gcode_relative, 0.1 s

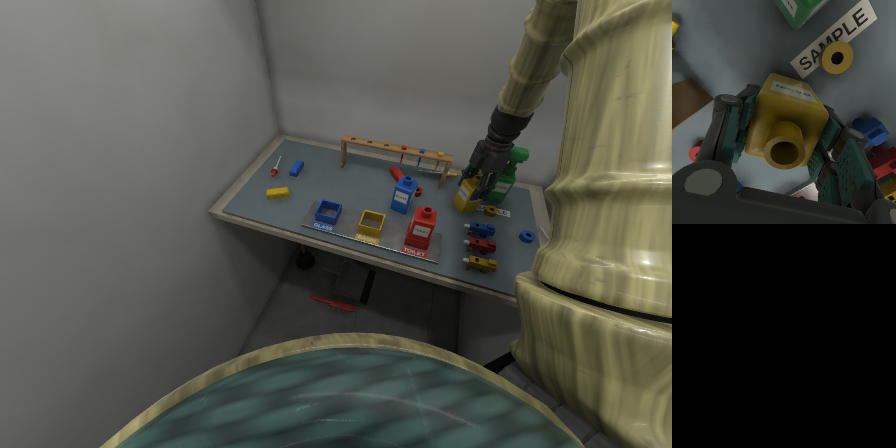R 628 -573 99, 0 0 -100, -100 -1 0, 55. Camera 126 -18 642, 63 -14 -76, -22 -97 0

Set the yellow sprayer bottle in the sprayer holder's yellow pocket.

G91 G1 X0.1 Y0.3 Z6.5 A0.0 B0.0 C0.0 S45.2
